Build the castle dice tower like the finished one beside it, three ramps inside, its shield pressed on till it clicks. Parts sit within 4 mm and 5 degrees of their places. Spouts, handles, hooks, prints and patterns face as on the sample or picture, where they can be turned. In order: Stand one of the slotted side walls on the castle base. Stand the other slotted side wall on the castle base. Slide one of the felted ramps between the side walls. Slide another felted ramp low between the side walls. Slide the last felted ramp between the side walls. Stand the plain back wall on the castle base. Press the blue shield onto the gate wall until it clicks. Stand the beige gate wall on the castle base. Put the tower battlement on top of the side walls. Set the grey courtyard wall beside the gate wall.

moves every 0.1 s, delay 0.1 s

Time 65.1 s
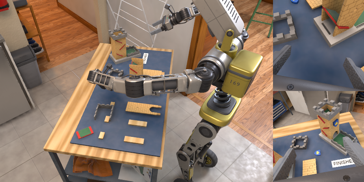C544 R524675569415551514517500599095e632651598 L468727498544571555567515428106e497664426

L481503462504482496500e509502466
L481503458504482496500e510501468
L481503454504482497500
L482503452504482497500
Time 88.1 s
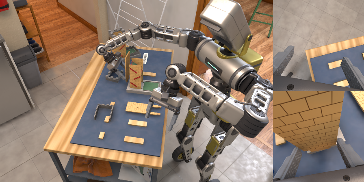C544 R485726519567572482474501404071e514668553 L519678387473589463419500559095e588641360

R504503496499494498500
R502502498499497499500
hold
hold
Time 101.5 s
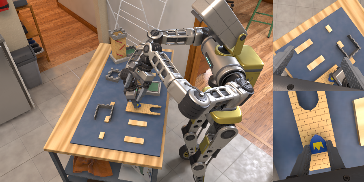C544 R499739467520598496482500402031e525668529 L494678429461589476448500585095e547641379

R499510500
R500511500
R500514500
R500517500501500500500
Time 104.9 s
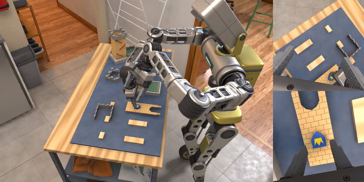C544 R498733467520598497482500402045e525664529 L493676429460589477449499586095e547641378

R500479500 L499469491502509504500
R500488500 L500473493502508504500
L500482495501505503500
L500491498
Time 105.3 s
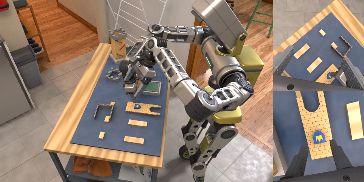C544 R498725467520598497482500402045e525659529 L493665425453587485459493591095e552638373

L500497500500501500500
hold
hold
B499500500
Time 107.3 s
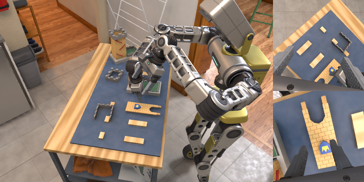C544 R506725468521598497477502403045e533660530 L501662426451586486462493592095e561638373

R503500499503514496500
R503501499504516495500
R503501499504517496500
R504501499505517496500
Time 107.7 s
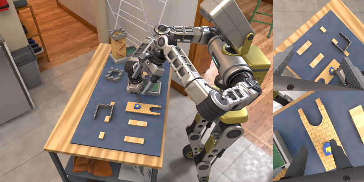C544 R508725468526596497457509410045e533660528 L501662426451586486462493592095e561638373

R504501500505517496500
R504502499505517496500
R503502500506517496500
R503501499506517496500
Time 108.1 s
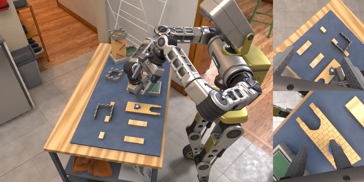C544 R509726467531595497436519426045e533661527 L501662426451586486462493592095e561638373

R503500499506517496500
R503500500506517496500
R502501500506517496540
R501501499506517497540
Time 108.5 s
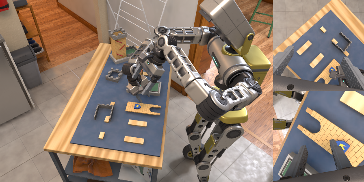C544 R510726467536593497420529447045e533661526 L501662426451586486462493592095e561638373

R501500499507516497540
R501500500507516497521
R502501500507517497500
R501501500507517497500
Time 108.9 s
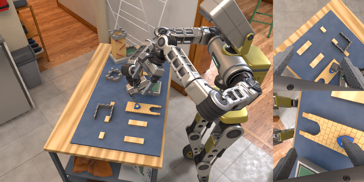C544 R511726467540592496411538473096e533662524 L501662426451586486462493592095e561638373

R501501499507516497500
R501501499507516498500e500497496
R500500500507516498500
R500500500507517498500
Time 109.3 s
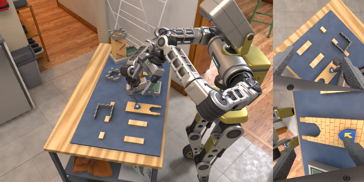C544 R511726467543590496410543500096e534661523 L501663426451586486462493592095e561638373

R500501500508517498500
R500501499508516498500
R500500499508516498500
R500501499508516499500
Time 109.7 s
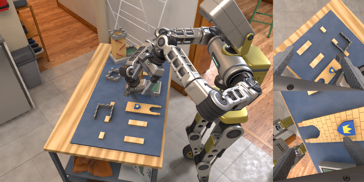C544 R511727467545589495415544528096e534661522 L501662426451586486462493592095e561638373

R500501500508516499500
R500501500507517499500
R499501499507517499500
R499501500508516499500
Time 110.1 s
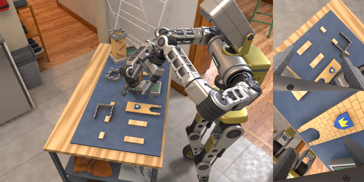C544 R511727466545589494426541554096e534661521 L501662426451586486462493592095e561638373

R500501499508516499500
R500501499508516499500
R500502499508516499500
R499502499508517499500
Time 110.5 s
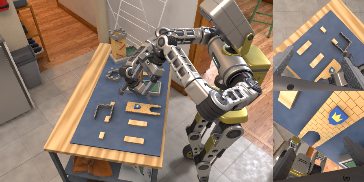C544 R511728466545589494446532578096e534660520 L501662426451586486462493592095e561638373

R499502500508517499500
R498501500508516499500
R498501499508516500500e501495496
R499501499507516500500
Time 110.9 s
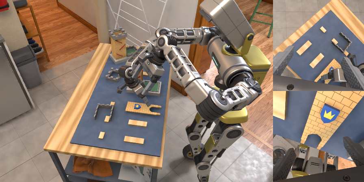C544 R510728466545589494465524591096e534660520 L501662426451586486462493592095e561638373

R499501500507516500500
R498502500508517500500
R498502499508517500500
R499502499507517500500
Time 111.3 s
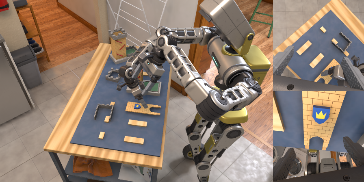C544 R510729466543590493490512599096e534658519 L501662426451586486462493592095e561638373

R500503499507516500500
R500503500506514499500
R500502499505511499500
R500501500503507500500
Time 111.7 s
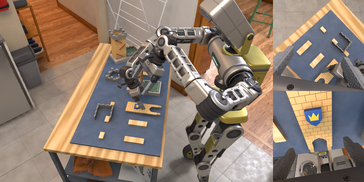C544 R510730465542590492513503599096e534658519 L501662426451586486462493592095e561638373

R500501500502503500500
R500500500501501500500
hold
hold
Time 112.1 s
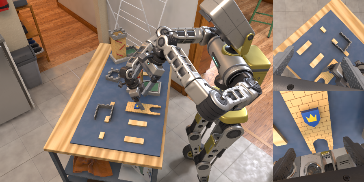C544 R510730465542591492518500598096e534657518 L501662426451586486462493592095e561638373

hold
R501507500
R502515499
R504521499500501500500
R504522499
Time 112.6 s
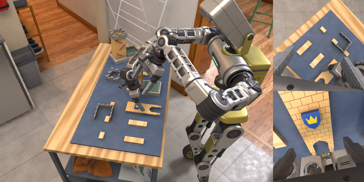C544 R510735465542591492518500598096e534661518 L501662426451586486462493592095e561638373

R504519500
R503514499
R502507500
R500502500
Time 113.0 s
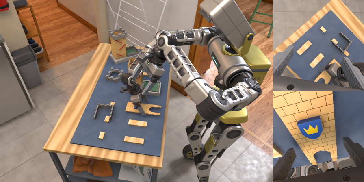C544 R512742465542591492519500598096e534664518 L501662426451586486462493592095e561638373

hold
R500500500500500500470
hold
hold
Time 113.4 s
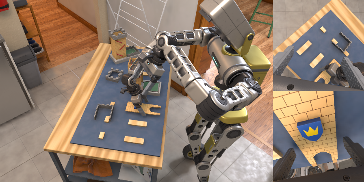C544 R512742465542591492519500598094e534664518 L501662426451586486462493592095e561638373

hold
hold
R500500500500500500494
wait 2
R500494500499499500490
R501488500497499501500
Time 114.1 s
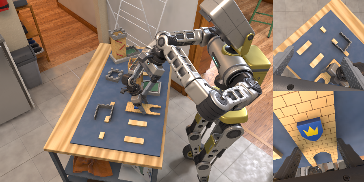C544 R512742465542591492519500598071e534664518 L501662426451586486462493592095e561638373

R504484501493499502500
R507483501488499502500e500482531
R511482499484500503500e500483536
R514483496482500504500
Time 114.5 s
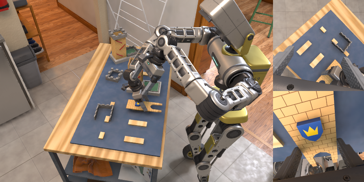C544 R514735465539590480517514597071e534656530 L501662426451586486462493592095e561638373

R515483492482500506500
R516484488483501506500
R516485483483501507500
R516486481483502508500
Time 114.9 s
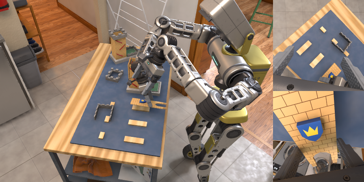C544 R520729461532586459516538591071e535653542 L501662426451586486462493592095e561638373

R515486479484503508500
R513486479485503509500
R510485483485504510500
R508485489485505510500
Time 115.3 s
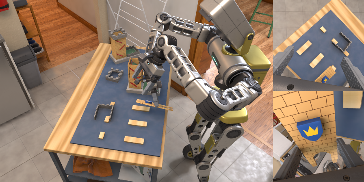C544 R527722452519576438512561578071e537652549 L501662426451586486462493592095e561638373

R506485492487506511500
R503484492488507512500
R502485493489508512500
R501486495490508512500e512448466
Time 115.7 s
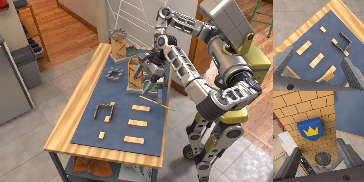C544 R530715448498562421506579562071e541638549 L501662426451586486462493592095e561638373

R498487498492510513500e515453460
R494488501493512513500e513467466
R491490505495512513500e509481476
R490492508498513513500e506490483
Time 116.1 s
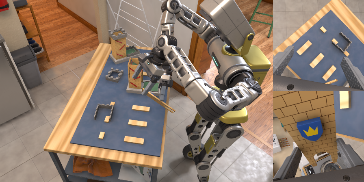C544 R529709448474550417499586552071e546623535 L501662425451586486462493592095e561638373

R489494510500514513500e503495488
R489496513502514513500e500499492
R489498517504514512500e499501495
R489500520506513511500e498503497
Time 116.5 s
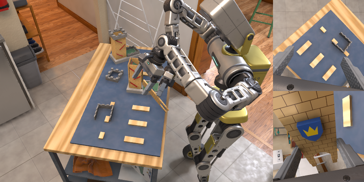C544 R524707452451544424493585553071e547622532 L501662426451586486462493592095e561638373

R489501522508513510500e497504500
R490502524510513508500e497505502
R490504526512512507500e497506504
R490504527513512507500e495508505
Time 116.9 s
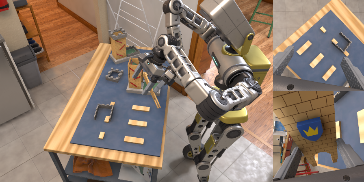C544 R520708462431543441493576564071e546623532 L501662426451586486462493592095e561638373

R492504529513511507500e495509507
R493504532514510506500e496509510
R495503537515510505500e497508517
R497502541516509504500e498508522
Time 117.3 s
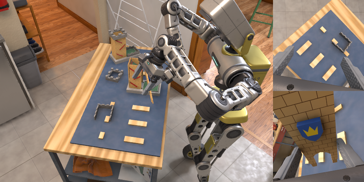C544 R516710475419545463498561580071e544627535 L501663425451586486462493592095e561638373

R498502541516508503500e499508523
R498502539516507503500e499510522
R497503536517507503500e498513519
R497504533517507503500e496515517
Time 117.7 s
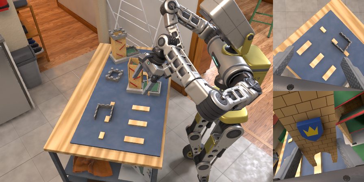C544 R515711495413547488507536593071e544632547 L501662426451586486462493592095e561638373

R496505530517506502500e496517513
R495506526517505502500e495518510
R494508520516505502500e493520505
R493508514513504502500e494518501
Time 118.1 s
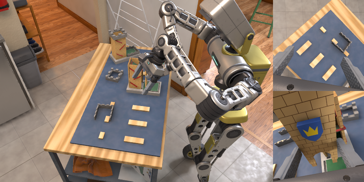C544 R514713507411546506514514598071e542638551 L501662426451586486462493592095e561638373

R494505508509502501500e497511499
R497503503504501501500e497505497
R499501501501501501500
R500501500
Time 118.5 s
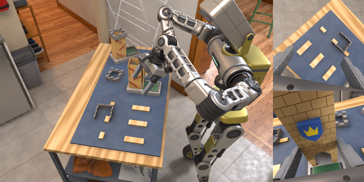C544 R511715511411542516518500598071e540644551 L501662426451586486462493592095e561638373

hold
hold
R497502500e500504503
R495506501e500510506
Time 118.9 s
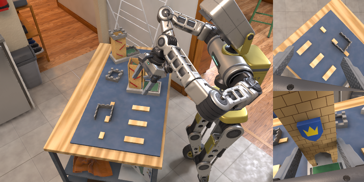C544 R511716511411542516518500598071e540644551 L501662426451586486462493592095e561638373

R495508501e499511506
R497508500500500499500e499512505
R499509500e499514504
R500510500e498514503
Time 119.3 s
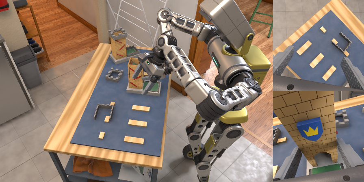C544 R509719511411542517518500598071e539648553 L501662426451586486462493592095e561638373

R500511500e498514503
R500511500e498513503
R500507500e499509501
Re500502501
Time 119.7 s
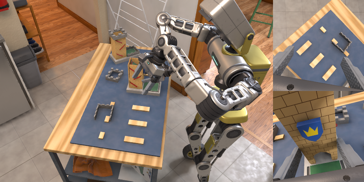C544 R509723511411543517518500598071e539654555 L501662426451586486462493592095e561638373

hold
hold
R500501500500500500514
hold
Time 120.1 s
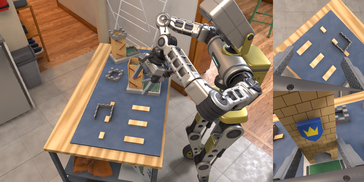C544 R509724511411542517518500598073e539655555 L501662426451586486462493592095e561638373

hold
hold
R501499500
R506497499
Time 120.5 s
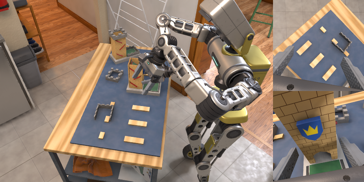C544 R509724511411542517519500598085e538655555 L501662426451586486462493592095e561638373

R511493498
R513487497500500497500
R511480497501499494500
R505468499502499490500
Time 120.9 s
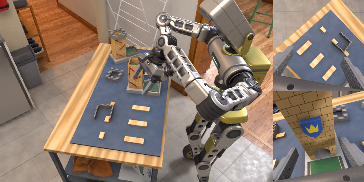C544 R513721510412544517518500598085e539654555 L501662426451586486462493592095e561638373

R500458501503499487500
R496453502503498484500
R492452504503498482525
R486455508502499482500
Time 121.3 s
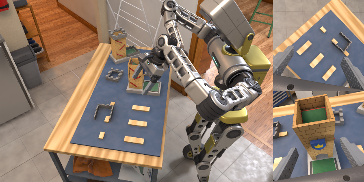C544 R514704510421559517516493599085e549638565 L501662426451586486462493592095e561638373

R479460513502499482500
R472467519502500482500
R466476523502501483500
R462490525502503485500
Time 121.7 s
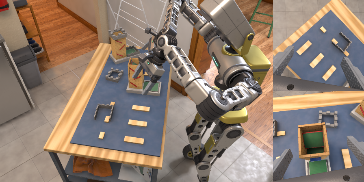C544 R505685516440578518512487598110e560630574 L501662426451586486462493592095e561638373

R459504526501505487500
R459516526499506491500e486509491
R462526525498507494500
R465533522498507497500
